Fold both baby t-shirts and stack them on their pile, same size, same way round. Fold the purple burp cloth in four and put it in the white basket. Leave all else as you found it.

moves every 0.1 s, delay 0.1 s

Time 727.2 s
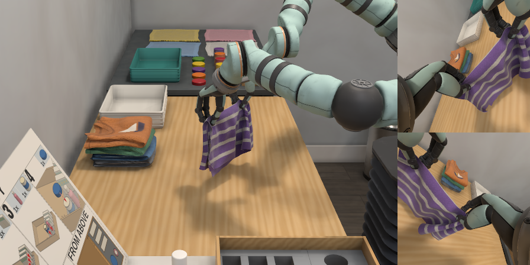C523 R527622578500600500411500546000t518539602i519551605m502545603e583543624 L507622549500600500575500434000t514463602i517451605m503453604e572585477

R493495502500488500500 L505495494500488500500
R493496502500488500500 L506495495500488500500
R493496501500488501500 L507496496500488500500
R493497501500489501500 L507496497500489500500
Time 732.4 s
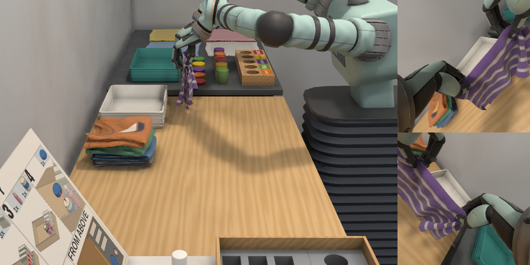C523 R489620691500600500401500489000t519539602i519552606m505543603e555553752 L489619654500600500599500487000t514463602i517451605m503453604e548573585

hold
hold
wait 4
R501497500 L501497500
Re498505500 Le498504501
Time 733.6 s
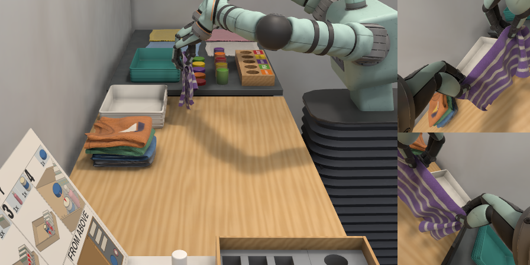C523 R489619691500600500401500489000t519539602i519552606m505543603e555555753 L489619654500600500599500487000t514463602i517451605m503453604e548575585

R502497500e498512503 Le495510499
Re498512503 L501495500e495511500
R502496500e498513503 Le495511500
Re497517503 Le493514500
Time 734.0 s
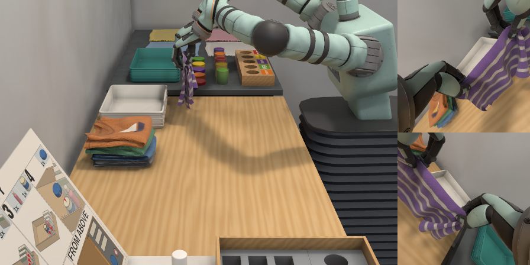C523 R489619691500600500401500489000t519539602i519552606m505543603e554559754 L489619654500600500599500487000t514463602i517451605m503453604e546579584

Re497518503 Le493515500
Re497518503 Le493515501
Re496519503 Le493515501
Re496519502 Le493515501
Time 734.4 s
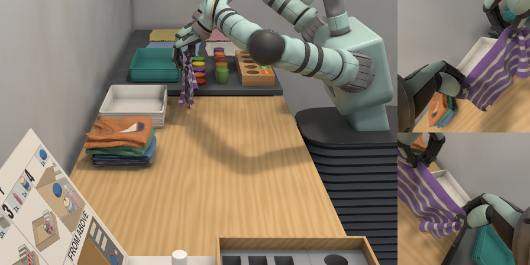C523 R489619691500600500401500489000t519539602i519552606m505543603e554566756 L489619654500600500599500487000t514463602i517451605m503453604e543585583

Re495520501 Le492516502
Re495521501 Le492517503
Re495521500 L501498500e492517503
Re494521500 Le492517503
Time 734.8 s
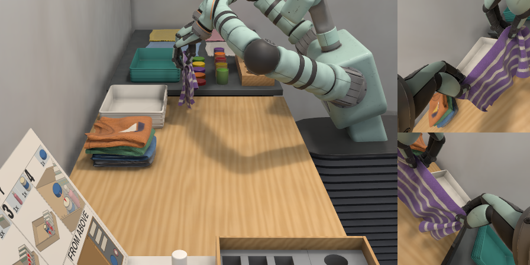C523 R489619691500600500401500489000t519539602i519552606m505543603e553574758 L489619654500600500599500487000t514463602i517451605m503453604e541591583

R501498500e494519500 Le493515503
Re494517499 L502498500e493514504
R502499500e494517498 Le493514504
Re494516498 L501500500e494513504
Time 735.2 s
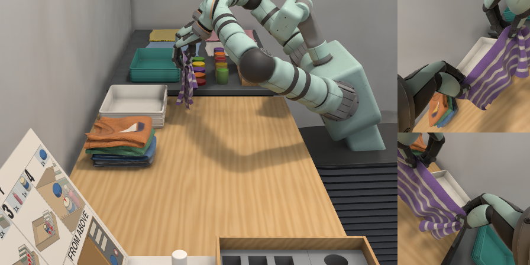C523 R489619691500600500401500489000t519539602i519552606m505543603e551582758 L489619654500600500599501487000t514463602i517451605m503453604e538597584

R501500500e495514498 Le494511504
Re495511498 Le495510503
R501500500 L501500500
Re495507498 Le496506502
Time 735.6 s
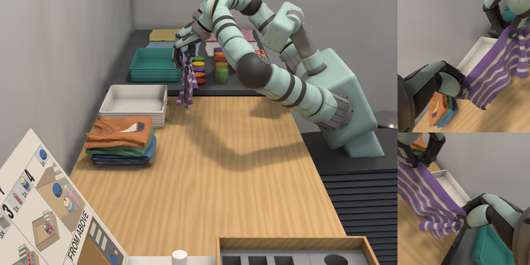C523 R489619691500600500401500489000t519539602i519552606m505543603e550587758 L489619654500600500599500487000t514463602i517451605m503453604e537601585

hold
hold
hold
hold
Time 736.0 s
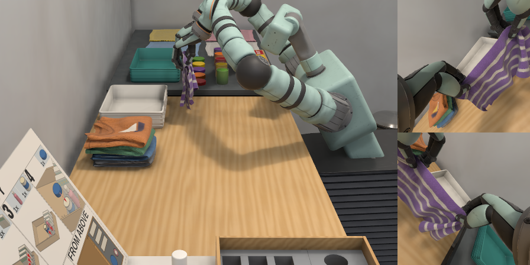C523 R489619691500600500401500489000t519539602i519552606m505543603e550588758 L489619654500600500599500487000t514463602i517451605m503453604e537602586

hold
hold
L501499500
hold
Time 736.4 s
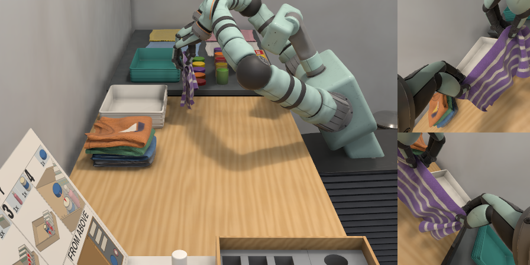C523 R489619691500600500401500489000t519539602i519552606m505543603e550588758 L489619654500600500599500487000t514463602i517451605m503453604e537602585

hold
hold
hold
hold
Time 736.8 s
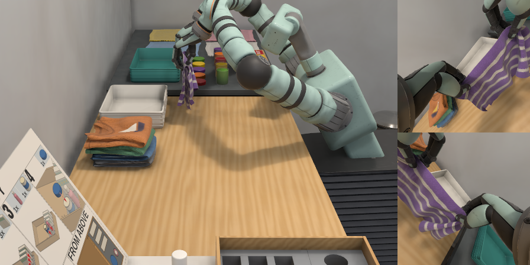C523 R489619691500600500401500489000t519539602i519552606m505543603e550588758 L489619654500600500599500487000t514463602i517451605m503453604e537602585

hold
hold
hold
hold
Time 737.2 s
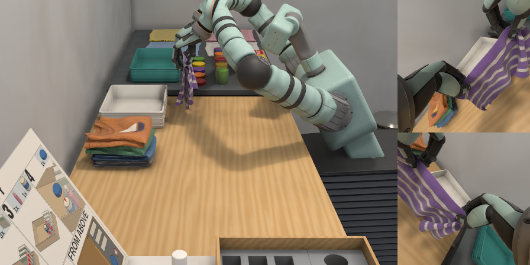C523 R489619691500600500401500489000t519539602i519552606m505543603e550588758 L489619654500600500599500487000t514463602i517451605m503453604e537602585

hold
hold
hold
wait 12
R496501501 L496502500
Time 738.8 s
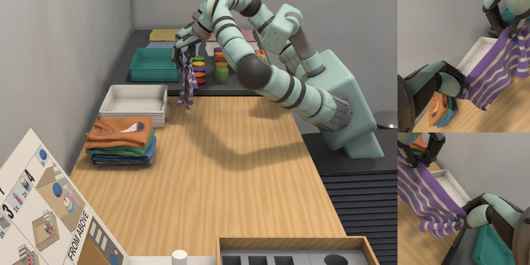C523 R489620691500600500401500489000t519539602i519552606m505543603e550588758 L489619654500600500599500487000t514463602i517451605m503453604e537602585

R491505501500500501500e490510499 L491505501500500501500
R489507502e488513500 L489507502
R489506502500500501500e488513500 L489507502500500501500
R490505502500500502500e489512500 L490505501
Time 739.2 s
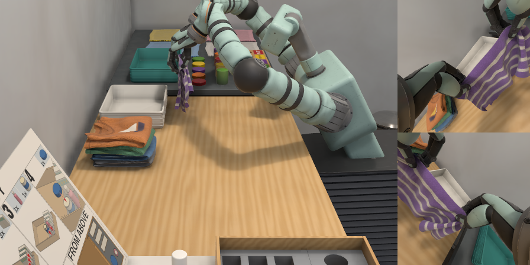C523 R485622691499600500401499489000t519539602i519552606m505543603e547591758 L485622655499600500599501487000t514463602i517451605m503453604e535604586

R491505501e489512499 L491505501500500502500
R490506501500500501500e489512499 L491506501
R489506502500500501500e489512498 L490506501
R490506501 L490506501500500501500
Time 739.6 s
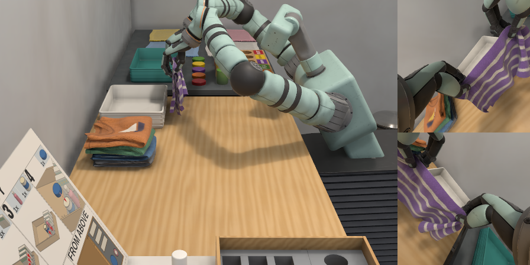C523 R480625692497600500401497489000t519539602i519552606m505543603e543595758 L480625655497600500599503487000t514463602i517451605m503453604e533607587

R491507500500500501500 L490507500
R491506500 L490506499
R491507501500500501500 L491507500500500501500
R491507501 L491507500
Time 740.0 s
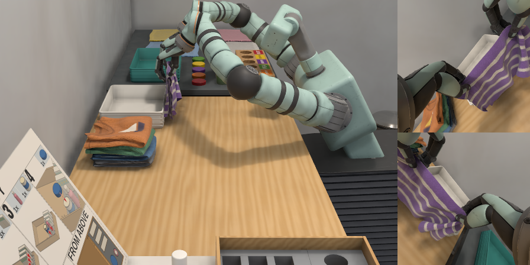C523 R475629692496600500401496489000t519539602i519552606m505543603e541598757 L475629656497600500599503487000t514463602i517451605m503453604e531610589

R490507500499500501500 L491507500500500501500
R490507500 L491507500
R491507500500500501500 L490507499
R491507500 L490507499500500501500
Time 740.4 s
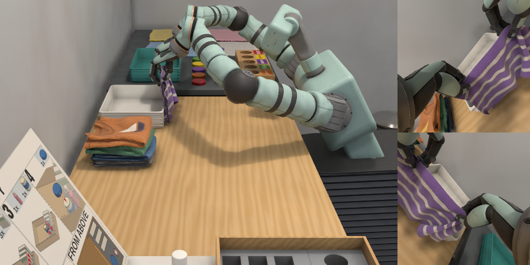C523 R470633692496600499401495489000t519539602i519552606m505543603e538601757 L470633656496600500599504487000t514463602i517451605m503453604e529613589

R490507500 L490507500
R490508500 L490508500
R490508500 L490508500
R490508500 L491507500
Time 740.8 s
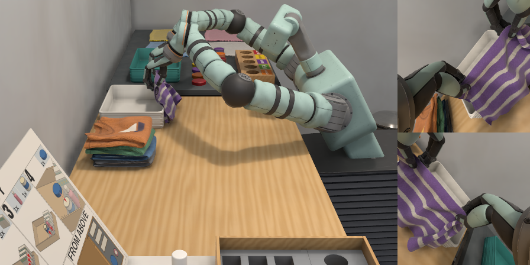C523 R465637692495600499401495489000t519539602i519552606m505543603e536604755 L465637656495600500599505487000t514463602i517451605m503453604e527616591

R490507500 L491507500
R490507500 L490508500
R491507500 L490507500
R495504500 L495504500
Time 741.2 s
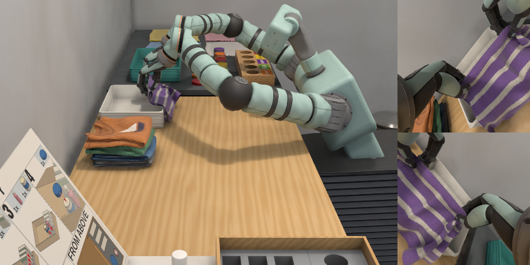C523 R460641692495600500401495489000t519539602i519552606m505543603e533607753 L460641656495600500599505487000t514463602i517451605m503453604e526619592

hold
hold
hold
hold
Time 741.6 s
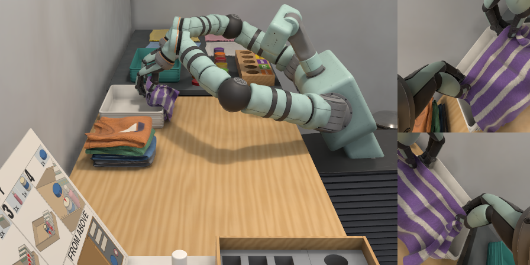C523 R459642692495600499401495489000t519539602i519552606m505543603e533608753 L459642656495600500599505487000t514463602i517451605m503453604e525620593

hold
hold
hold
R497503500 L497503500
R492508500 L492508500
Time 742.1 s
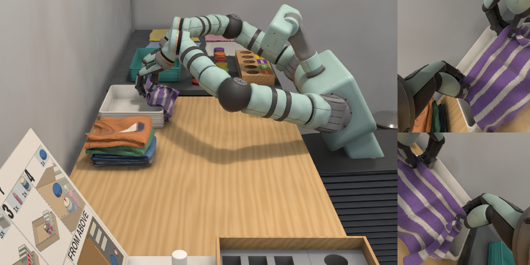C523 R459642692495600499401495489000t519539602i519552606m505543603e533608753 L459642656495600500599505487000t514463602i517451605m503453604e525620593

R490510500500500499500 L490510500500500499500
R491510500 L491510500
R492509500 L492509499
R492509500500500500500 L492509500500500500500
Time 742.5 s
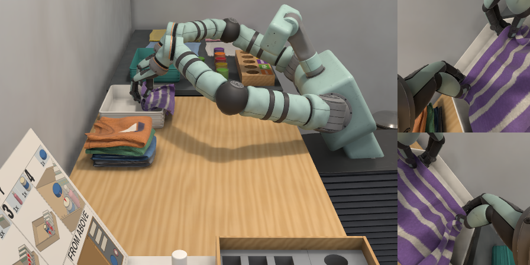C523 R454647692496600499401496489000t519539602i519552606m505543603e530611751 L454647656496600500599504487000t514463602i517451605m503453604e524623595

R492509500 L492508500500499499500
R492508500 L493508500
R493507500500500499500 L493508500
R494507500 L494507499500500500500
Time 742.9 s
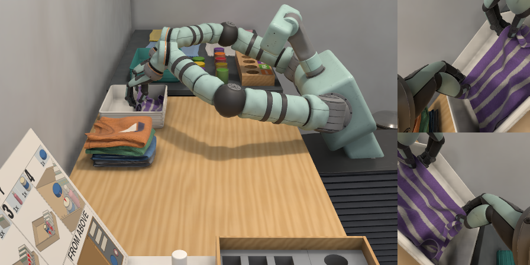C523 R450651692497600499401497489000t519539602i519552606m505543603e528614749 L450651656497600500599503487000t514463602i517451605m503453604e523625597

R494507500 L494507499
R494506500501500500500 L494506500500500499500
R497504501 L497504500
hold
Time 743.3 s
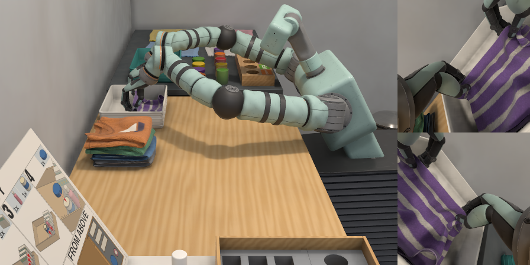C523 R447655692498600500401498488000t519539602i519552606m505543603e527617746 L447655656499600500599501487000t514463602i517451605m503453604e522628599

hold
hold
hold
R498501500 L498501500
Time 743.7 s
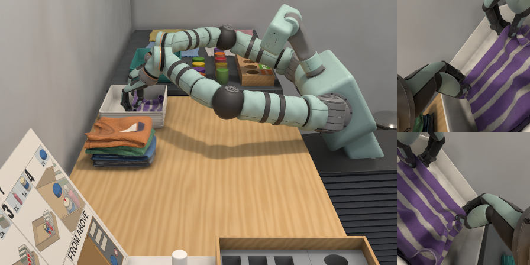C523 R447655692498600500401498488000t519539602i519552606m505543603e527617746 L447655656499600500599501487000t514463602i517451605m503453604e522628600

R495503500 L495503500
R494504500500500499500 L493503500
R494503500 L494503500500500499500
R494503500 L494503500
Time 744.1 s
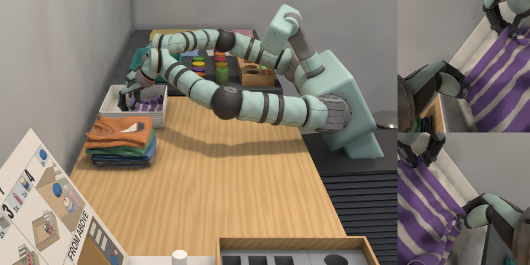C523 R445657692499600500401499489000t519539602i519552606m505543603e526618744 L444657656499600500599501487000t514463602i517451605m503453604e521629602

R494503500500500500500 L494503500
R493503500 L494503500
R492503500 L493503499
R492503500500500500500 L492503500
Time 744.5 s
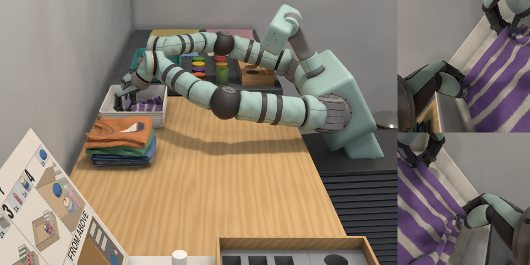C523 R441659692500600500401500488000t519539602i519552606m505543603e524621741 L441659656500600500599500487000t514463602i517451605m503453604e520630605

R493502500 L492502500
R496501500 L496500500
hold
hold
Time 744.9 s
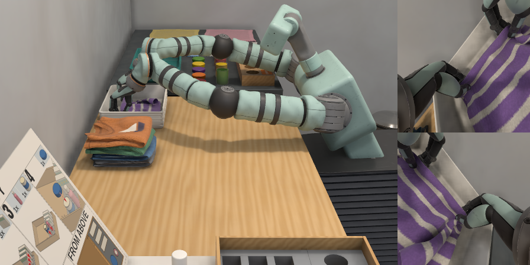C523 R438661692500600500401500488000t519539602i519552606m505543603e523623737 L437661656500600500599500487000t514463602i517451605m503453604e520631609

hold
hold
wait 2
L503499499
hold
